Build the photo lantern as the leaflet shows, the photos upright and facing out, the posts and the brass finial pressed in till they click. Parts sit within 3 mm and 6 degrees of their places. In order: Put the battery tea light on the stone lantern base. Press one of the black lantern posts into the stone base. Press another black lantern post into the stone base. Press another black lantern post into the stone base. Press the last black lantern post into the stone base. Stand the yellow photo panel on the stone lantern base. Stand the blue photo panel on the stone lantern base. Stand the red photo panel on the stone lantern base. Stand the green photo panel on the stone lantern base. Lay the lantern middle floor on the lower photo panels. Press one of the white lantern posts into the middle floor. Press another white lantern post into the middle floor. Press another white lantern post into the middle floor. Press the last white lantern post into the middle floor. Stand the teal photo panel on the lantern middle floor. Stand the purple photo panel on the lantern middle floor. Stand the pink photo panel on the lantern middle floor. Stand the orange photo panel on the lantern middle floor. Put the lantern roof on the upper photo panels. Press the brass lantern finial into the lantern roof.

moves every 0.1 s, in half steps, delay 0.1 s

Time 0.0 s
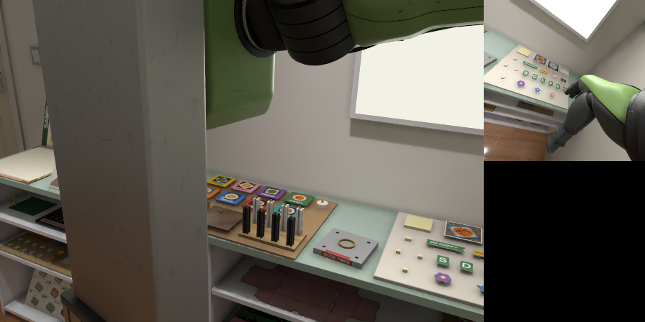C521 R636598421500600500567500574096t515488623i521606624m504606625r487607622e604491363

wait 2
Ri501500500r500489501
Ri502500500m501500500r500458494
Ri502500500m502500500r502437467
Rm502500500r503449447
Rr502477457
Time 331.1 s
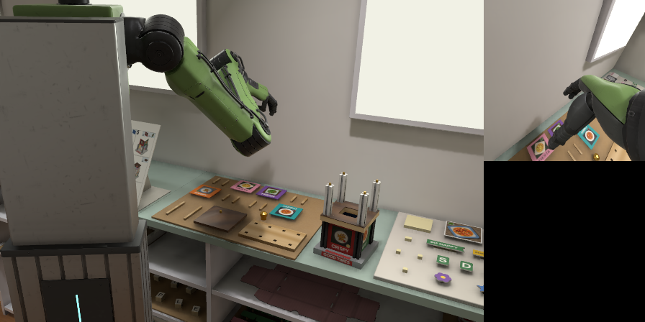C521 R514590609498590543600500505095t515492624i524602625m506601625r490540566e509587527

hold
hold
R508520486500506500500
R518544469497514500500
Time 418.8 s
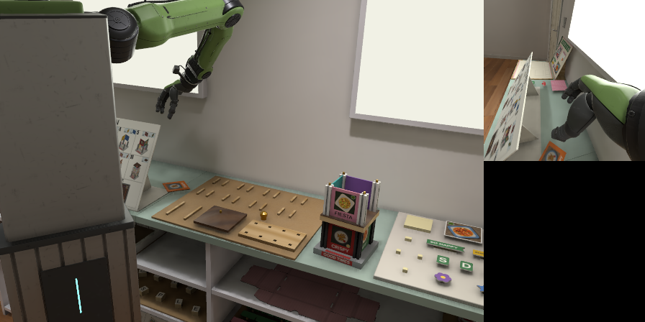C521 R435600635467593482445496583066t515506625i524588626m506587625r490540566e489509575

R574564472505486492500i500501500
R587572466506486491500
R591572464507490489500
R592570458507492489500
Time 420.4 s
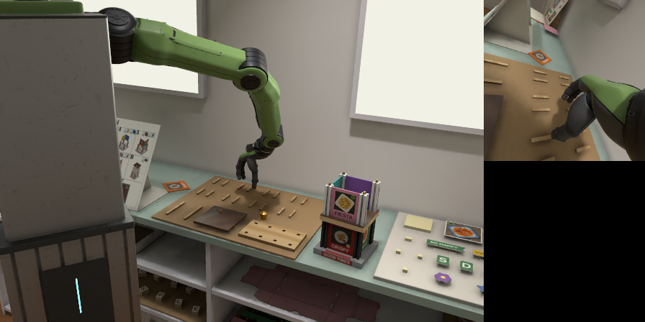C521 R512651598498600501451498587067t515506625i524588626m506588625r490540566e507548536

R512508493501504497500
hold
hold
hold
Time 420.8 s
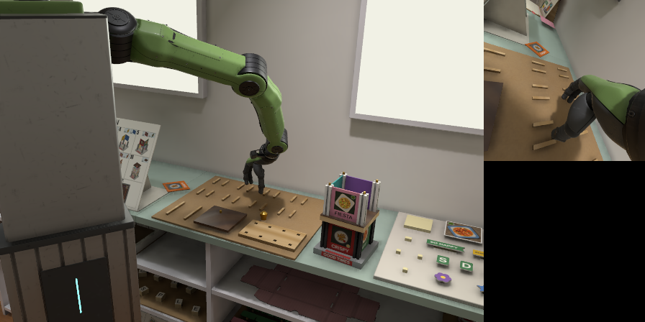C521 R515652596500600502454499589067t515506625i524588626m506588625r490540566e507549535

hold
B500500502
B500500510
B500500524
B500500540
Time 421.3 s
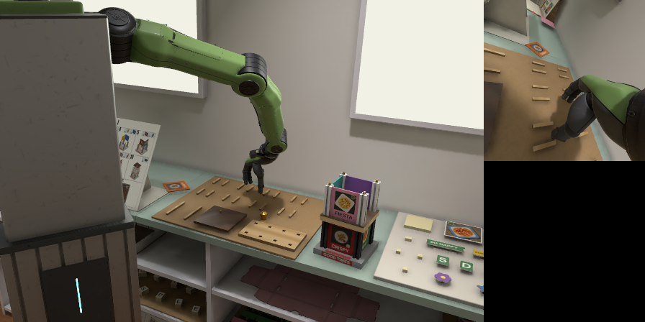C521 R513652597500600502453499588067t515506625i524588626m506588625r490540566e507548536

R497498502 B500500553
B500500563
R496500502 B500500569
B500500573
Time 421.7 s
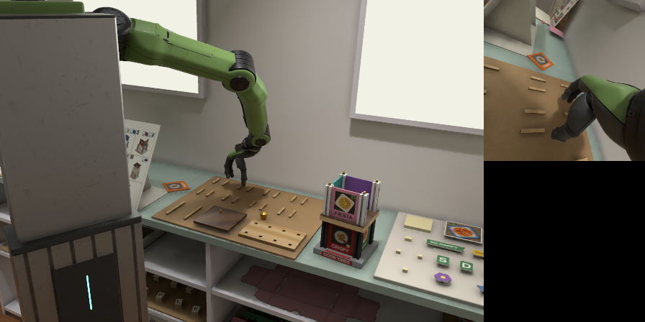C521 R495652613499600501440499580067t515506625i524588626m506588625r490540566e498548552

B500500573
B500500570
B500500563
B500500554
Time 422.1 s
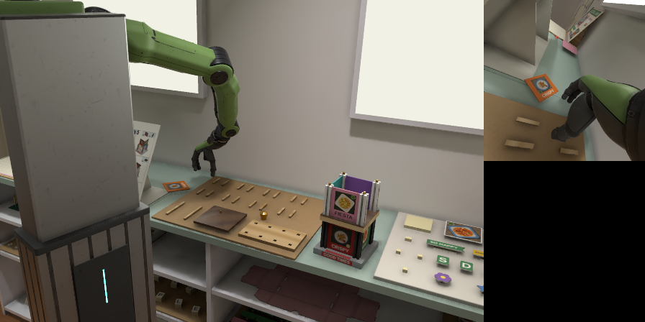C521 R462652632499600501423499564067t515506625i524588626m506588625r490540566e477548576

B500500541
R502500498 B500500527
B500500512
R504500500
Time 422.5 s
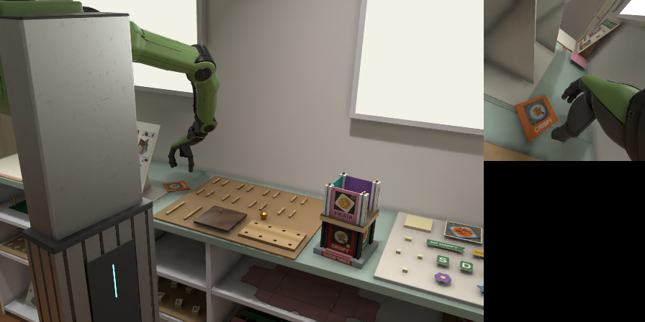C521 R445652639499600501417499555067t515506625i524588626m506588625r490540566e469548582

R504500500
hold
hold
hold
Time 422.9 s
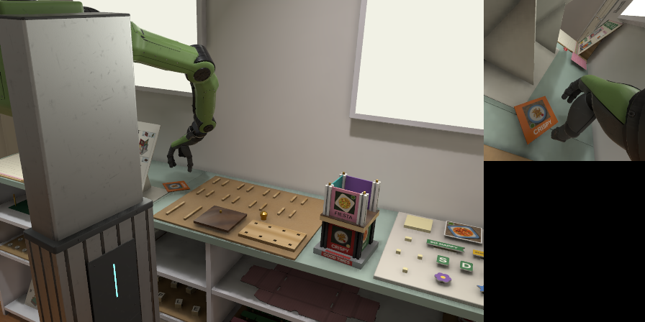C521 R446652638499600501417499555067t515506625i524588626m506588625r490540566e469548582

R500516500508502496500
R500534498515504491500
R498546496521504489500
R498550496523500487500
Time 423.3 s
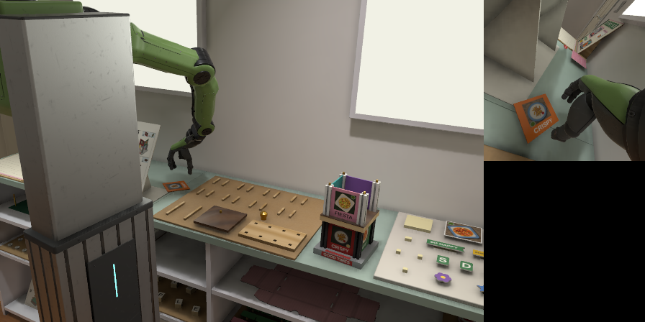C521 R446657639503600509418498557067t515506625i524588626m506588625r490540566e470554578

R498544496519500489500
R498532498514500493500
R498522500510500495500
R498518498506500496500
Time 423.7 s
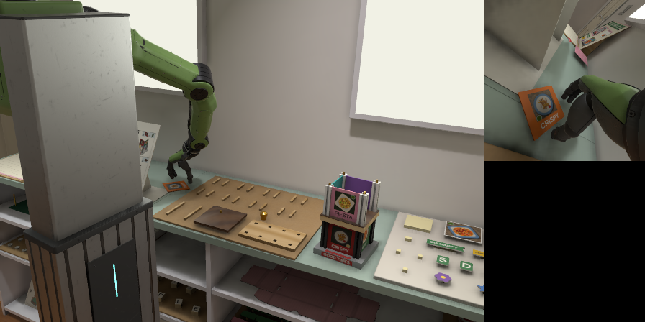C521 R446665638510597521417496556067t515506625i524588626m506588625r490540566e469563572

R497510490502498498500
R495504484498496502500
R497502480494498504500
R499502478492502504500
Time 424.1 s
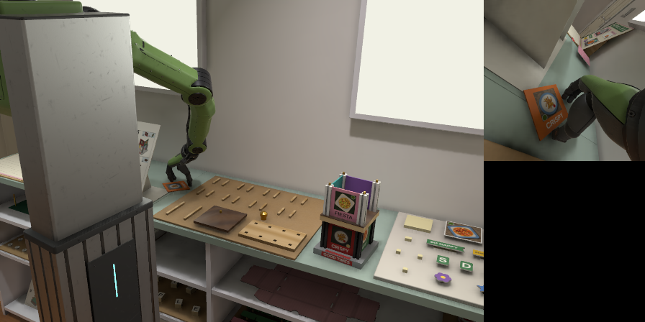C521 R445667636510597522416496555068t512505624i524588626m506588625r490540566e470563571

R501502478490504505500t504500500
R501502478490504507500
R501502478490504507500t505500500
R501502478490504507500t505499500
